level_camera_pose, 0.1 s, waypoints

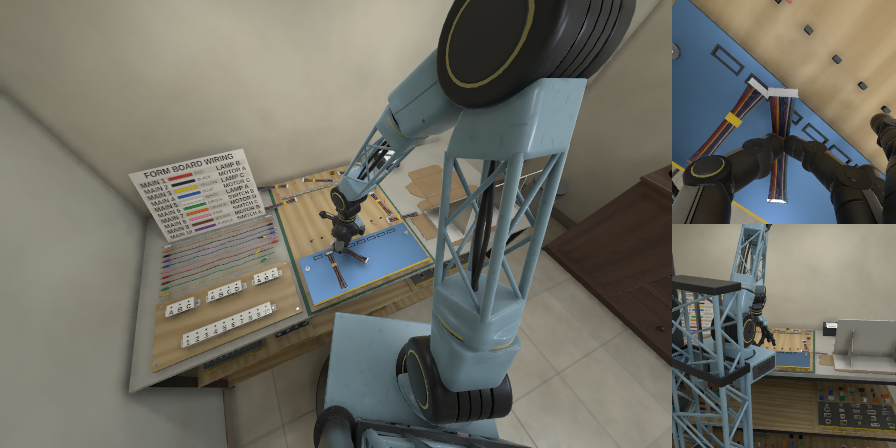R 34 749 448, -1 100 -1, 49 2 87, 0, tips 0 -12 176, 30 95 176, 0 8 178, -30 95 177. Base. Head 7 54. Camera 827, 0 81 59, 100 0 0
R508687362499600499549502587000t500500500i500500500m500500500r500500500 B500500500 E500500

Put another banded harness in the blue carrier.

R510691354498600499591503541000t500511495i500501500m500482492 E496497
